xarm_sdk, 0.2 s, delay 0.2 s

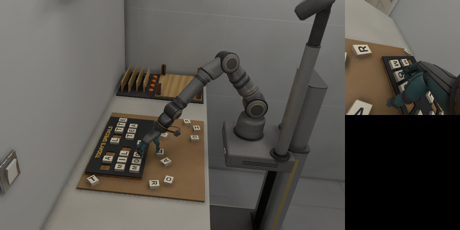R 522 222 77, 1 0 -100, 88 48 1, 65, tips 13 1 105, 18 78 106, 3 78 105. Base. Camera 394 1312 939, 3 -86 -52, -100 -7 6
arm.set_servo_cartesian([522.4, 222.3, 76.6, 179.5, 0.2, 118.9])
arm.set_gripper_position(681)
arm.move_thumb(13.0, 0.5, 104.7)
arm.move_index(18.0, 77.7, 105.6)
arm.move_middle(3.4, 77.7, 105.5)
base.move(0.0, 0.0, 0.0)

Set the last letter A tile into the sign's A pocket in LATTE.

arm.set_servo_cartesian([449.4, 209.0, 54.6, 179.8, -0.2, 134.8])
arm.set_gripper_position(683)
arm.move_thumb(13.1, 0.6, 104.7)
arm.move_index(17.7, 78.5, 105.5)
arm.move_middle(3.4, 77.9, 105.5)
base.move(0.0, 0.1, 0.0)
